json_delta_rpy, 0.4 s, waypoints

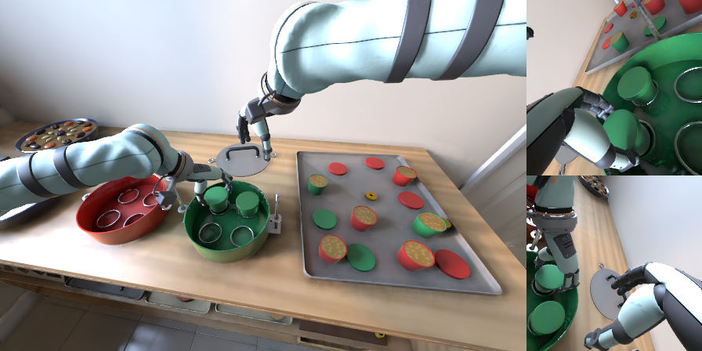R 527 49 202, 0 0 -100, 75 66 0, 66, tips 13 0 105, 18 78 106, 4 79 106. L 507 152 63, 0 0 -100, -66 75 0, 53, tips 13 -7 104, 18 -72 105, 3 -72 105. Base. Head 4 29. Camera 217 7 416, 72 6 -69, 7 -100 -2

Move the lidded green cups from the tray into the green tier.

{"right": {"position": {"x": 0.0, "y": -0.1, "z": 0.0}, "thumb": {"thumb_x": 0.1, "thumb_y": -0.8, "thumb_z": 0.0}, "index": {"index_x": -0.1, "index_y": -0.2, "index_z": -0.1}, "middle": {"middle_x": 0.0, "middle_y": -0.6, "middle_z": 0.0}}, "left": {"position": {"x": 0.4, "y": -0.8, "z": -11.1}, "grip": 0.47, "thumb": {"thumb_x": 1.0, "thumb_y": -17.1, "thumb_z": -2.0}, "index": {"index_x": -1.3, "index_y": 10.0, "index_z": 0.1}, "middle": {"middle_x": -0.1, "middle_y": 7.4, "middle_z": -0.9}}, "base": {"forward": 0.0, "left": 0.2, "turn_left": 0.0}, "head": {"pan": 0.0, "tilt": 0.1}}
